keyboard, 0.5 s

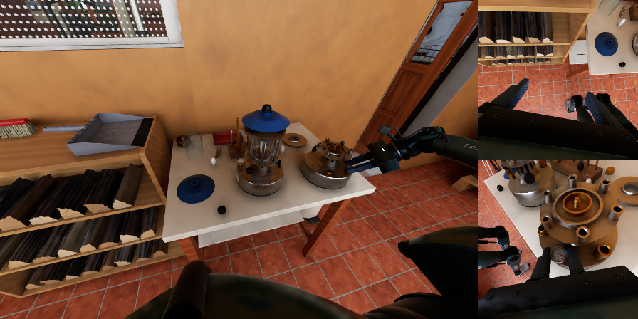R 408 397 432, -69 70 20, 28 0 96, 29. L -437 198 110, 1 91 42, 100 0 -3, 110. Base. Camera 490, 0 64 77, 100 0 0

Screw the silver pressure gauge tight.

R> d1 e38 x11
